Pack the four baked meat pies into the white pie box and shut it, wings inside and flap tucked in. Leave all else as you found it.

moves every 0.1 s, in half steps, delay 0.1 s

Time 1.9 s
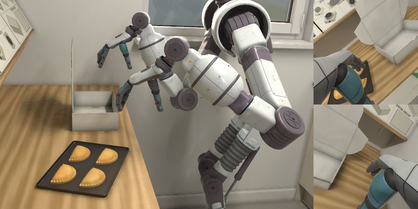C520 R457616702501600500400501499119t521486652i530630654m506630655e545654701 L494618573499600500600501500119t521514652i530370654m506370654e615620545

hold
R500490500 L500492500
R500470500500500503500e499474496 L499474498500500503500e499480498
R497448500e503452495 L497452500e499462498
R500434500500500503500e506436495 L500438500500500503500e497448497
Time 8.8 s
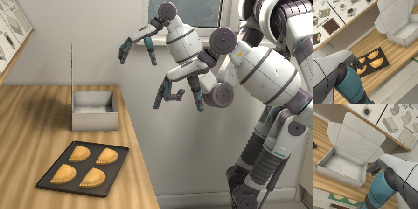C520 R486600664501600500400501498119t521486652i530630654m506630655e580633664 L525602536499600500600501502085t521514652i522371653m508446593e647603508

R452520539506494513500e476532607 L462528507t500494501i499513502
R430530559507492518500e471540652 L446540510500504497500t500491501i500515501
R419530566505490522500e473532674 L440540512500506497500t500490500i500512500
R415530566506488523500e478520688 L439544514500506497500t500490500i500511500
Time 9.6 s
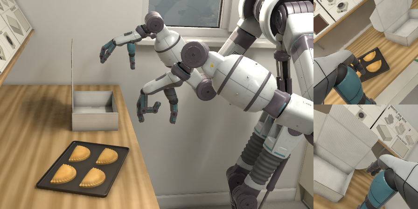C520 R458609685475597508404477484119t521486652i530630654m506630654e570638728 L505617539503600500600496495053t522493653i521395654m508446593e630600505

R400518545499486524500e495482573 L432550514500506500500t500499500i500501500m501500500
R397510535499486524500 L433550513500506500500t500496500m500500501
R393506527498486523500 L435548512500506500500i500502500m500501500
R393502520494486521500 L435550512500506497500t500492500i501507500m500500497
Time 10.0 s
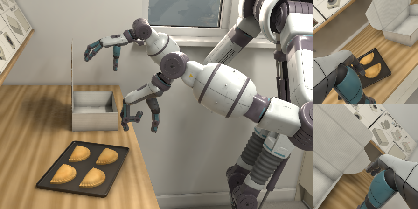C520 R436612694460592506410463475119t521486652i530630654m506630654e566633738 L491628542505600499599495491048t522490653i521397654m509446593e618604508

R389500513490486516500 L433548513499506498500t500498500i500499500m500500499
R387498507488488510500 L433548516500506500500m500500501
R386496502485490507500 L435548514500506500500m500500502
R399498499484492503500 L440546512
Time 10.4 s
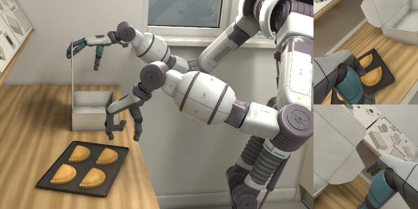C520 R413612695453588497416454471119t521486652i530630654m506630654e554625739 L478637544507600499599493487045t522487653i521398654m509446592e605608514

R415502500484492500500 L446540510500504500500
R427504502483494495500 L454532509500504500500
R437504505485496494500 L464526509500504500500
R460504502 L478516505
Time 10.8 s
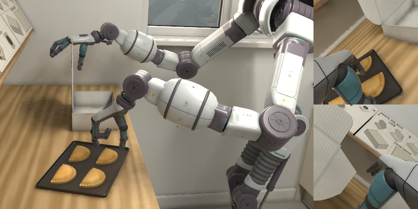C520 R396613695456588485416453472119t521486652i530630654m506630654e544615737 L467645546508600499598492484046t522487653i521397654m509446593e596611520

hold
hold
R503496500
hold
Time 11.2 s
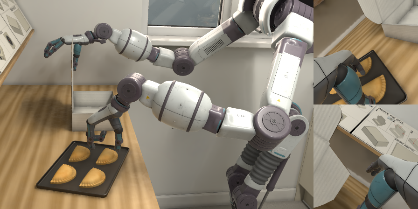C520 R393613695457588483416453472119t521486652i530630654m506630654e542614736 L465647546508600499598492483046t522487653i521397654m509446593e596612521

hold
hold
R498502501
hold
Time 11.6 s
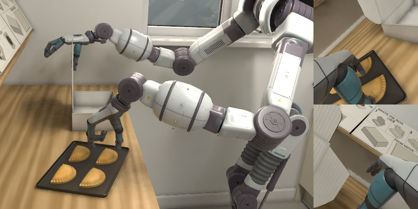C520 R393613695456588483416453473119t521486652i530630654m506630654e542614736 L465647546508600499598492483046t522487653i521397654m509446593e596612521

hold
hold
hold
L506520498
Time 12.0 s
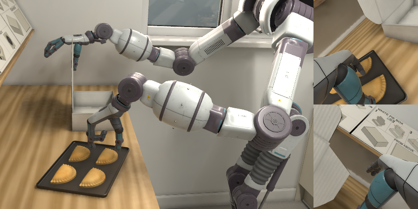C520 R393613695456588483416453473119t521486652i530630654m506630654e543614736 L465647546508600499598492483046t522487653i521397654m509446593e596612521

L512538498
L510542500499498498500
L502526499
L500512500498500501500
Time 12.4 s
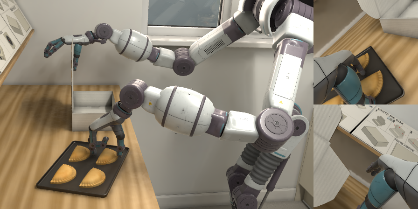C520 R393613695456588483416453473119t521486652i530630654m506630654e542614736 L467653546508600499598492484045t522487653i522398654m509446593e598613521

L502512499
hold
hold
L500508500t500497500i500502501
